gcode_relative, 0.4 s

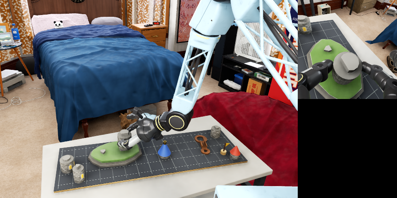R 621 472 104, 36 73 -58, 93 -32 18, 54, tips 0 -41 176, 30 95 176, 0 36 178, -30 95 176. Camera -224 386 706, 89 -1 -45, 0 -100 2

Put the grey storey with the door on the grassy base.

G91 G1 X-0.6 Y1.8 Z-6.8 A0.6 B0.6 C0.5 S38.9
